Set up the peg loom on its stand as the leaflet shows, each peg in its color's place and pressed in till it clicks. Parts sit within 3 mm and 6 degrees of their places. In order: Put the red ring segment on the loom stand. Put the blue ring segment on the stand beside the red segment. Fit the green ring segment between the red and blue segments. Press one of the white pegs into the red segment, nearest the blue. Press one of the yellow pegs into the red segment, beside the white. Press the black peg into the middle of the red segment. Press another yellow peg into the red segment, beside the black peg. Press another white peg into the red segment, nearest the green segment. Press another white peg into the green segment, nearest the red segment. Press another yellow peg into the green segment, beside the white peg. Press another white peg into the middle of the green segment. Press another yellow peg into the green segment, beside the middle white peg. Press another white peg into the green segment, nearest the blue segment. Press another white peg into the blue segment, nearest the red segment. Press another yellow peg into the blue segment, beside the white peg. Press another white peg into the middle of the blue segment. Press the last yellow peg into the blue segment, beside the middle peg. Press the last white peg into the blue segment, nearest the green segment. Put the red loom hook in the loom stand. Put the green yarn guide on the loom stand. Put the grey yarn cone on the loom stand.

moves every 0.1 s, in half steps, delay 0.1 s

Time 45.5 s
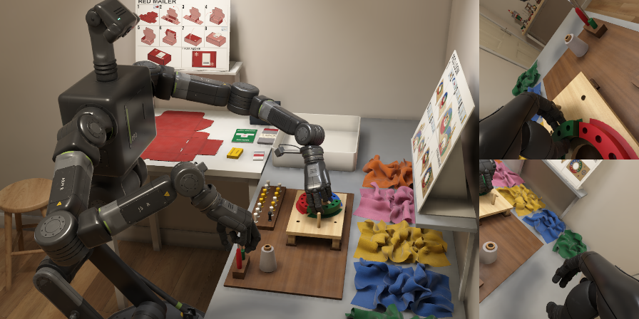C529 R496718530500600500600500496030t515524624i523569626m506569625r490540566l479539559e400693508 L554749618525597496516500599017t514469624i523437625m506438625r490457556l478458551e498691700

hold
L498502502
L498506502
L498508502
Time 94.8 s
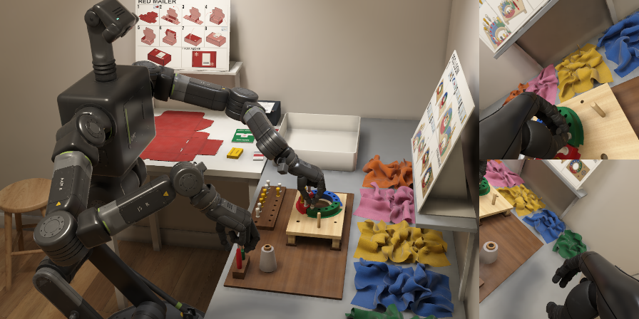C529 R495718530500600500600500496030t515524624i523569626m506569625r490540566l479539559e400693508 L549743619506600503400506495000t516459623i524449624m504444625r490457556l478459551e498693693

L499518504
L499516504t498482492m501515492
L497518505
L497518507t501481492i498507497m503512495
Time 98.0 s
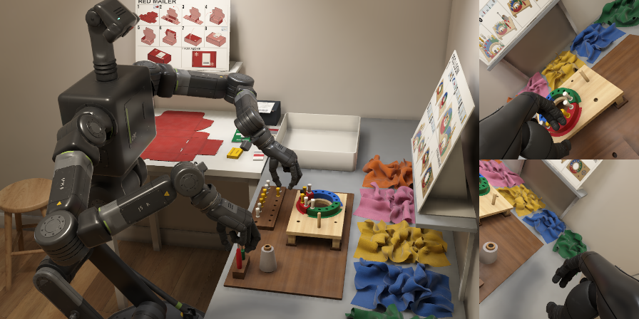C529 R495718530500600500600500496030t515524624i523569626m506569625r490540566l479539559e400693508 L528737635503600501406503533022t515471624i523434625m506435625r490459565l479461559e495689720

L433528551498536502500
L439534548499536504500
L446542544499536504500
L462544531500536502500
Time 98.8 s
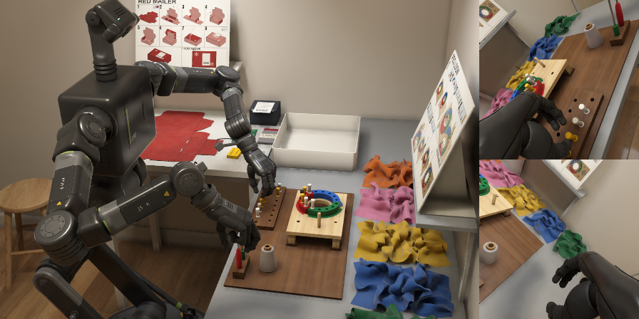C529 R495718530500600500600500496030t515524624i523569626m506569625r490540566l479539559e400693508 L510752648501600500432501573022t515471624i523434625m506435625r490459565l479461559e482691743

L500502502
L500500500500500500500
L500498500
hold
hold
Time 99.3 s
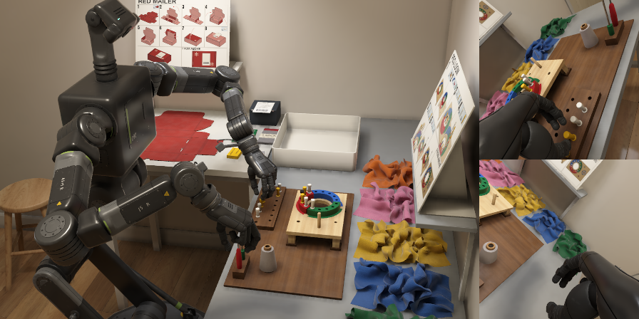C529 R495718530500600500600500496030t515524624i523569626m506569625r490540566l479539559e400693508 L511753648500600500434500575022t515471624i523434625m506434625r490459565l479461559e482691744

hold
L498500500
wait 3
L500508502t500499500i500501500m500501500
L500516502t500494499i500503499m500503499l500500499
L498518502t500498500i500502500m500502500l501500500
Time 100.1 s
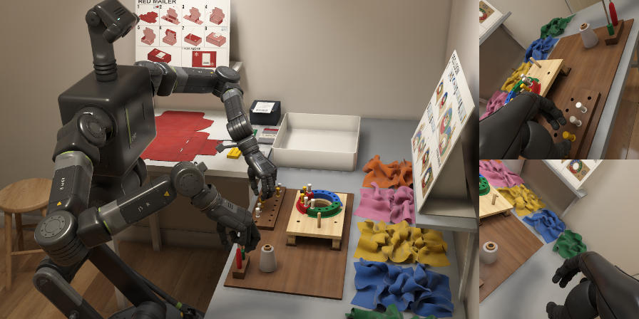C529 R495718530500600500600500496030t515524624i523569626m506569625r490540566l479539559e400693508 L511754648500600500434500575021t515471624i523435625m506435625r490459565l479461559e482691743

L498516502t500497500m500501500
L498512502t500494498i500503499m500503499r500500499l500500499
L500508500t500497500i500504500m500504500r500500501l500500501e503498497
Lt500497500i500504500m500504500
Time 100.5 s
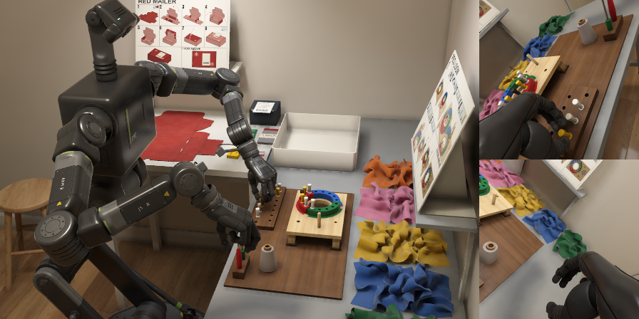C529 R495718530500600500600500496030t515524624i523569626m506569625r490540566l479539559e400693508 L510757648500600500434500575013t515465623i523438625m506438625r490459565l479461559e481693743

Lt500500501m500503501l500500501
Lt500498500i500504500m500504500
L498498502t500497500i500504500m500505500
Lt500501500i500504500m500501500
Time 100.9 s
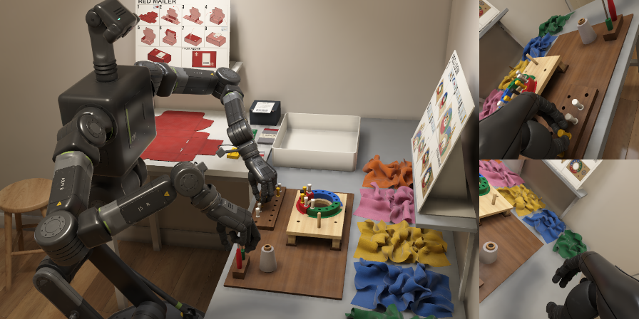C529 R495718530500600500600500496030t515524624i523569626m506569625r490540566l479539559e400693508 L511757648500600500434500575008t515465624i523442625m506441625r490459566l479461560e482692743

L498496502i500505500
L500488502i500505500m500499499
L500474502i500505500
L502456500500504500500t500494499i500501499m500504499r500500499l500500499
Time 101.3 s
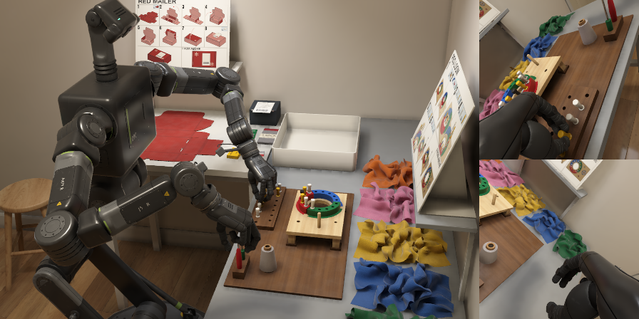C529 R495718530500600500600500496030t515524624i523569626m506569625r490540566l479539559e400693508 L511756648500600500434500575007t515466624i524447626m506442625r490459566l479461560e482692743

L507440496500508500500t501490497i499502498m500505498r500500497l501500497
L525426484500510500500t501492498i499500499m500504499
L545420470500510498500t500493498i499502499m499504498r500500497
L564426455500512498500t500492498i499503499m499506498r500500497l501500497
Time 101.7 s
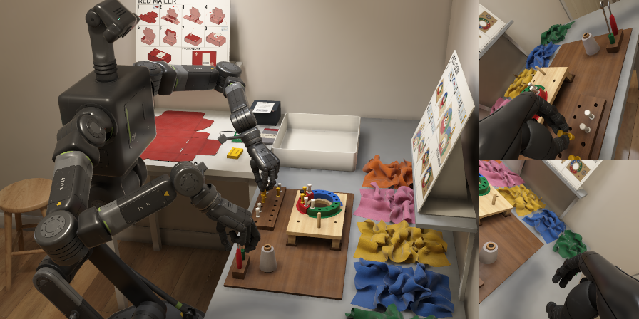C529 R495718530500600500600500496030t515524624i523569626m506569625r490540566l479539559e400693508 L514743646501600500438501578004t516464624i523447625m507442625r490459564l479461557e484686743

L575438449500512500500i499504498e541464446
L580450446498512500500t500491497i499504498r500500497
L584456443498512498500t500489496i499504498m500507497r500500497l500500498
L586466442498512498500t500488495i499504498l500500498
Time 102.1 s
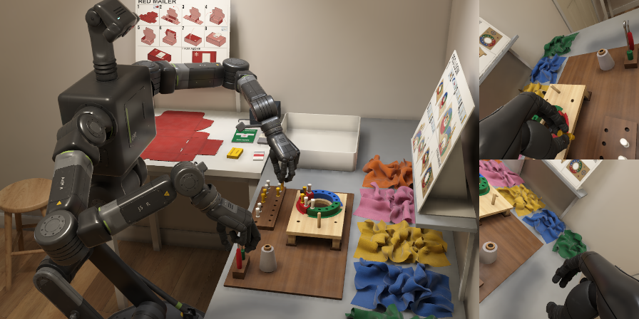C529 R495718530500600500600500496030t515524624i523569626m506569625r490540566l479539559e400693508 L530731635501600499445501583003t516463624i523448624m506443625r491460560l480461555e492680733

L588472442500512498500t500487495m500508496r499499497l500500498
L586484442500512498500i499505499m500509496l500499498
L577500448498510498500
L557520463498510498500
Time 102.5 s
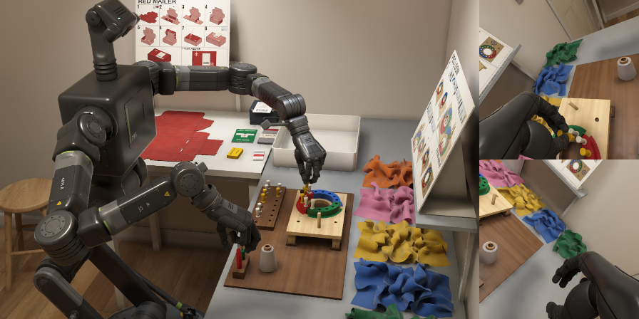C529 R496718530500600500600500496030t515524624i523569626m506569625r490540566l479539559e400693508 L547727622501600499452501588002t516463623i523448625m506443625r490459557l479460552e498678716

L535536480497510497500r500499499l500499499
L515540495e502518479
L504528501500502498500
L498514502
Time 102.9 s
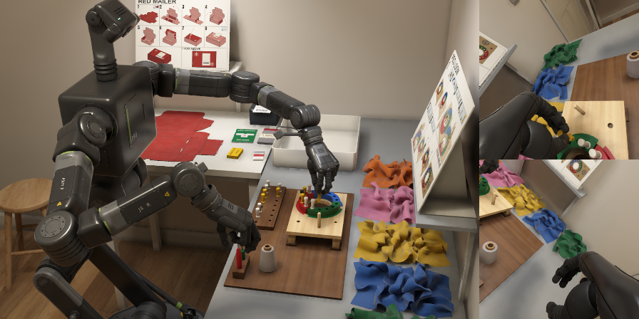C529 R496718530500600500600500496030t515524624i523569626m506569625r490540566l479539559e400693508 L554734618501600497457503590002t516463623i523449625m507443625r490458556l478459551e500682706

hold
hold
Lt499488496i499504498m499510495r500499499l500499500
hold
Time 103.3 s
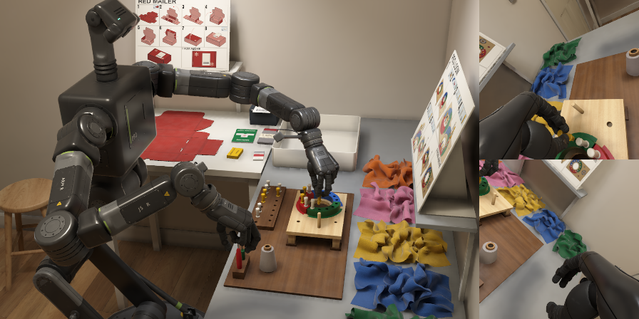C529 R495718530500600500600500496030t515524624i523569626m506569625r490540566l479539559e400693508 L554735618501600498457503590002t516463623i523449625m507443625r490458556l478459551e500683705

hold
hold
L499496504
Li500502499
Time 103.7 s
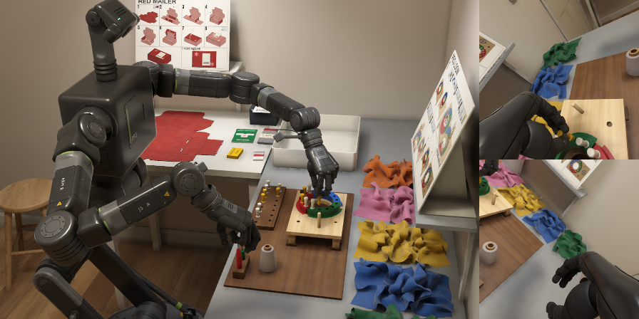C529 R496718530500600500600500496030t515524624i523569626m506569625r490540566l479539559e400693508 L554735618502600498457503590002t515463624i523449624m506443625r490457556l478458551e500683705

hold
hold
L497508503500500490500t498492497i500501499m499508496
L494516501499500484500
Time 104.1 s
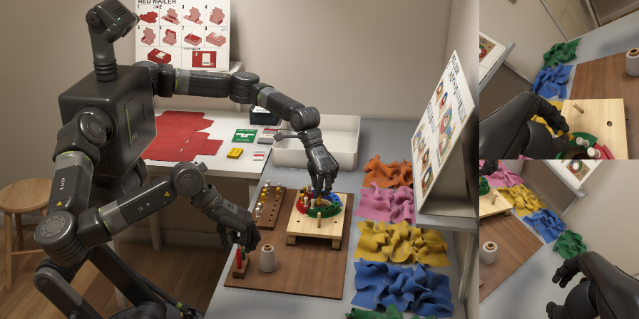C529 R496718530500600500600500496030t515524624i523569626m506569625r490540566l479539559e400693508 L554735618502600498457503590002t515463624i523449624m506443625r490457556l478458551e500683705

L492518502499500486500i499500500
L496514501
L498510500
L498508500
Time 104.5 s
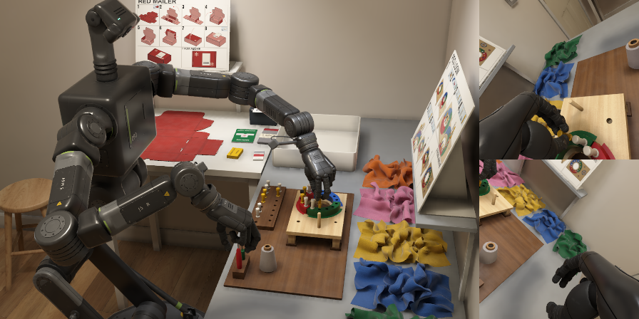C529 R495718530500600500600500496030t515524624i523569626m506569625r490540566l479539559e400693508 L554739618510599498458507590003t515463624i523448624m506443625r490457556l478458551e499684708

L498506502
L498506502
L498506502
L498506502
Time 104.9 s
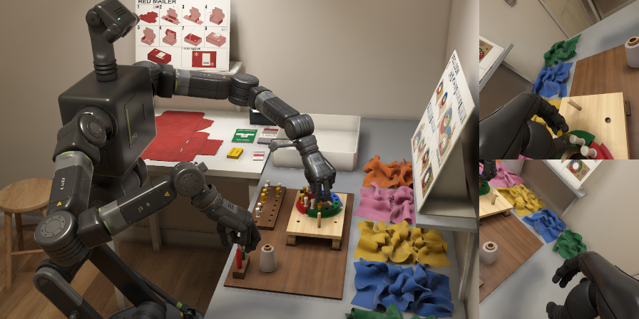C529 R495718530500600500600500496030t515524624i523569626m506569625r490540566l479539559e400693508 L554740618510599498458507590003t515463623i523448624m506443625r490457556l478458551e499685707

Lt498491497
L499504504t498490497i500502500m500509496
Lt498488496i500503499m500509495
Lt498487496m500510495
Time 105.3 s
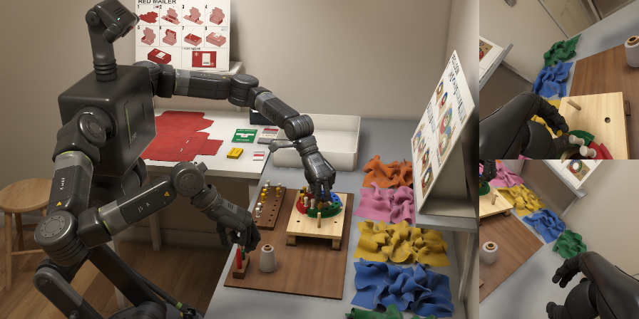C529 R495718530500600500600500496030t515524624i523569626m506569625r490540566l479539559e400693508 L554741618510599497458507590003t515463623i523448625m506443625r490457556l478458551e499686707

hold
L498506502t499482493i499504498m499512493
L498510502t500481492m499513493
L499516504t500480492
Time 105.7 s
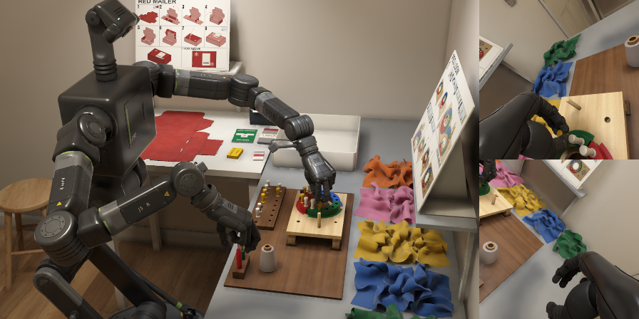C529 R495718530500600500600500496030t515524624i523569626m506569625r490540566l479539559e400693508 L554741618510599497458507590001t514463623i523450624m506443624r490457556l478458551e499686707

L499518504t500482493m499514493
L497520507
L497522507
hold
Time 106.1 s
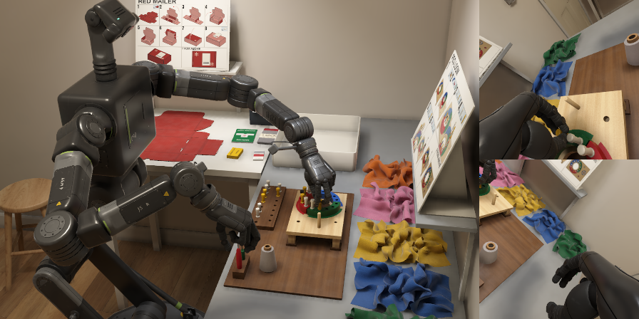C529 R495718530500600500600500496030t515524624i523569626m506569625r490540566l479539559e400693508 L554743618511599497458507590000t515460623i523450623m504443625r490457556l478458551e499687707

hold
L497522505t499484494m502515492
hold
L497524505
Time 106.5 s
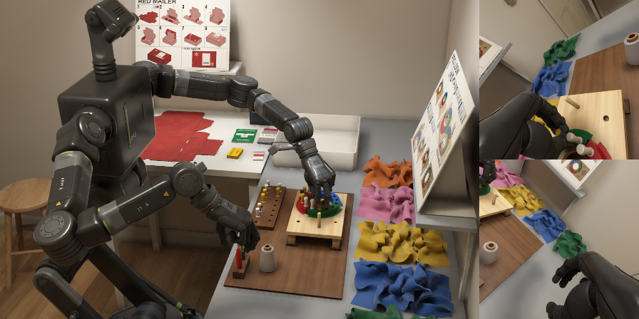C529 R495718530500600500600500496030t515524624i523569626m506569625r490540566l479539559e400693508 L554743618511599497458507590000t515461623i523450623m506442625r490457556l478458551e499687707

Lt498484494i500501500m498515493
hold
hold
L499510504t499491497m499508497
L498500502t500501500m501500500
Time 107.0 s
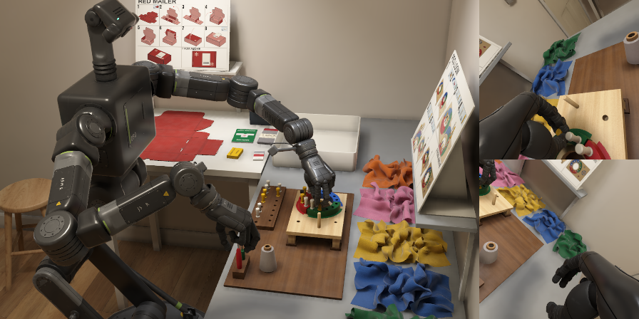C529 R495718530500600500600500496030t515524624i523569626m506569625r490540566l479539559e400693508 L554744618511599497457508590000t515461623i523451624m507442625r490457556l478458551e499687707

L498500502t500502500i500499500m501499500
L498500502t500502500i500498500m501499500
Lt500502500i500497500m501498500
L499498504t500503500i500496500m501498499
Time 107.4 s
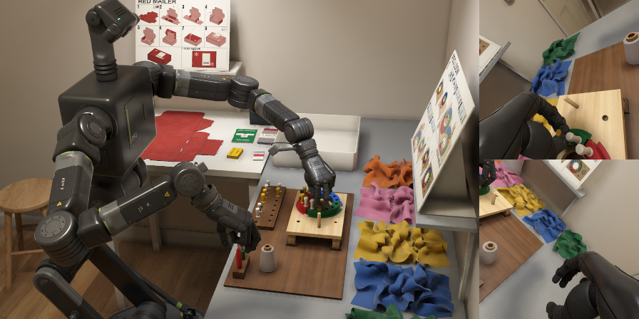C529 R496718530500600500600500496030t515524624i523569626m506569625r490540566l479539559e400693508 L554744618510599498458506590003t515463623i523451623m508439625r490457556l478458551e499687707

L499494504t500507500i501487501m500495499r500501504l500501503
L500490502t500509501i501484502m499495500
L500480500t500506501i501484502m498496500r500502507l501502506
L494472501t500502501i500495501m498500501l500501503
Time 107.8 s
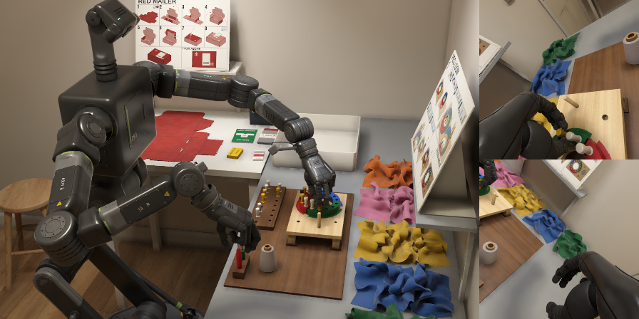C529 R496718530500600500600500496030t515524624i523569626m506569625r490540566l479539559e400693508 L554743618510599498458506590017t515469623i524440624m508435624r490458559l478459553e499687707

L479466509500494502500i500501501m499502501r500500503l500500503
L459466517501488504500t501500500i500502500m500501500r500501503l501501503e499474533
L432478525501484504500r500500502l501501503e493478551
L411492532501482504500r500500502e487488560
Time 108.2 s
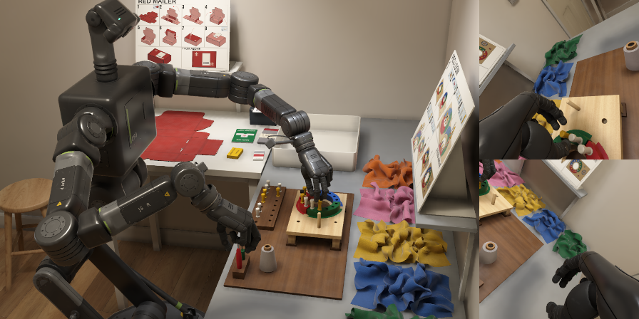C529 R496718530500600500600500496030t515524624i523569626m506569625r490540566l479539559e400693508 L550737619509600498454506589022t515471624i524435626m506435625r490459564l478460557e499683711

L401506534499482504500r500500501
L401512534499482506500
L401520532501480506500
L404524531501480506500t499500500
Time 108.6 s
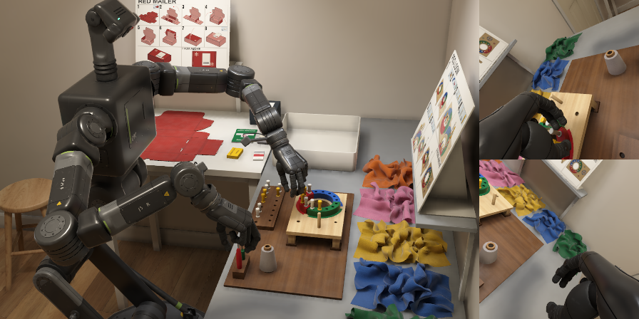C529 R495718530500600500600500496030t515524624i523569626m506569625r490540566l479539559e400693508 L531738626507600499443505582022t516472624i524435625m507434625r490460566l479461559e495683723

L408532530501480506500
L418538528499482506500
L439544521499482506500e486530511
L460546515499482506500
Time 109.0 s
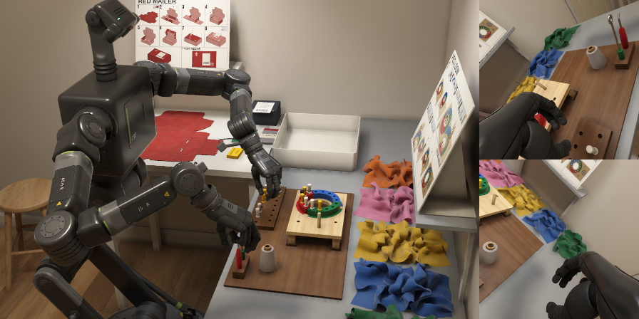C529 R495718530500600500600500496030t515524624i523569626m506569625r490540566l479539559e400693508 L513744631503600500432502573022t515472624i524435625m507434625r490460566l479461559e491690729

L481538508501486504500
L493528504500490502500
hold
L498504502
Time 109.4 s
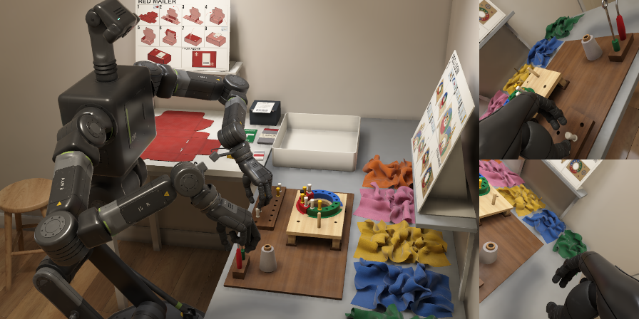C529 R495718530500600500600500496030t515524624i523569626m506569625r490540566l479539559e400693508 L507752633500600500425500566022t515472624i524435625m507434625r490460566l479461559e489695729

L500498502500500500500
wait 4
L500498500
hold
hold
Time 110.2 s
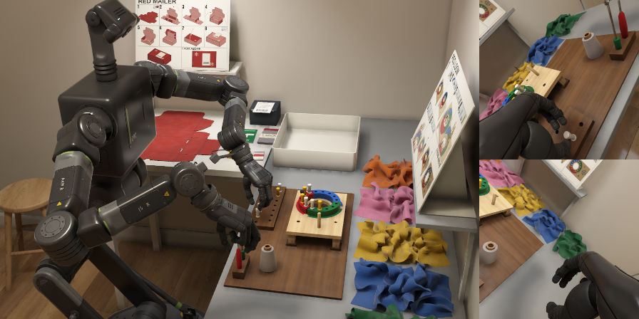C529 R495718530500600500600500496030t515524624i523569626m506569625r490540566l479539559e400693508 L507753633500600500424500565022t515472624i524435625m507434625r490460566l479461559e489695729

hold
L498508502t500499500i500501500m500501500
L498516502t501496500i499501500
L498518502t500499500i500501500
L500516502t500499500
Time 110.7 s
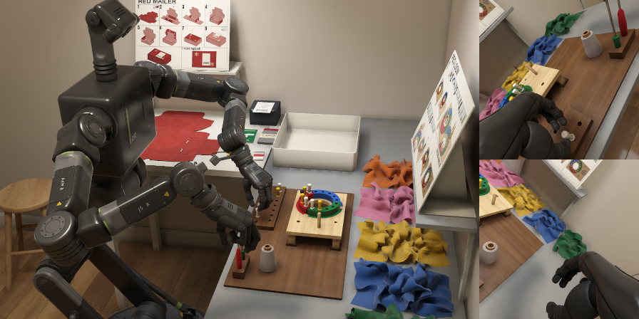C529 R495718530500600500600500496030t515524624i523569626m506569625r490540566l479539559e400693508 L507755633500600500424500565020t515470624i524435625m507435625r490460566l479461559e489696729

L500512502t500495498i500503499m499503499r500500499l500500499
L500508502t500496500i500504500m500504500r500500501l500500501
hold
L498498502i500502501m500503501r500500501l500500501
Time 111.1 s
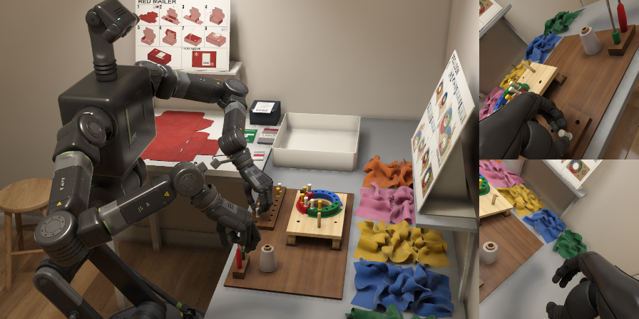C529 R495718530500600500600500496030t515524624i523569626m506569625r490540566l479539559e400693508 L508757633500600500424500565013t515466623i524438625m506438625r490460566l479461559e488698728

Lt500498501i500504501m500504501
Lt500497500i500504500m500504500
Lt500496500i500506500m500505500
Li500507500
